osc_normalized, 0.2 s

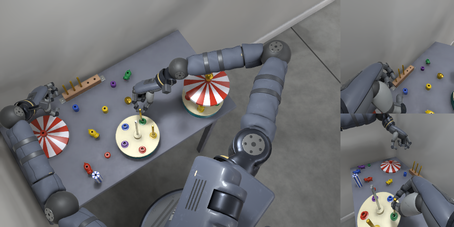R 455 -185 965, -22 50 -84, 91 41 0, 0, tips 15 38 124, 16 55 125, 7 45 63, -10 42 56, -22 41 51. L 686 -12 988, -31 -33 -89, -73 68 0, 25, tips 16 -19 107, 17 -75 107, 6 -43 74, -10 -40 66, -21 -39 59. Base. Camera 104 154 2216, 19 -30 -94, -77 -63 4

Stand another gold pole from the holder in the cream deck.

[-0.017, -0.012, -0.023, 0.014, -0.004, 0.001, 1.00, 0.000, 0.000, 0.000, 0.000, 0.000, 0.000, 0.000, 0.000, 0.000, 0.000, 0.000, 0.000, 0.000, 0.000, 0.000, 0.000, 0.000, 0.000, 0.000, 0.000, 0.000, 0.48, 0.000, 0.000, 0.000, 0.000, 0.000, 0.000, 0.000, 0.000, 0.000, 0.000, 0.000, 0.000, 0.000, 0.000, 0.000, 0.000, 0.000, 0.000]
